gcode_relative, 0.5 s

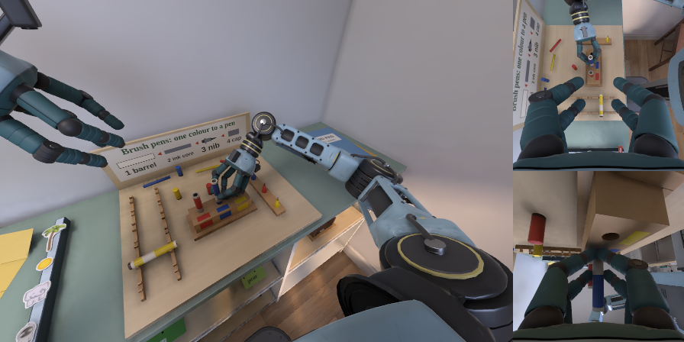R 455 -129 93, -20 75 -63, -97 -26 0, 0, tips 19 -8 130, 19 5 130, -19 14 131, -19 -15 131. L 423 31 336, 0 -57 -82, -100 0 0, 39, tips 19 28 131, 19 -28 131, -19 -28 131, -19 28 131. Base. Camera 126 -44 470, 64 -38 -67, -51 -86 0

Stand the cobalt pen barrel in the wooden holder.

T1 G91 G1 X0.0 Y0.0 Z0.0 A0.0 B0.0 C0.0 S49.8
T1 M100 (thumb) 0.0 -24.9 1.4
T1 M100 (index) 0.0 30.5 1.6
T1 M100 (middle) 0.0 20.8 1.9
T1 M100 (ring) 0.0 -19.7 1.8
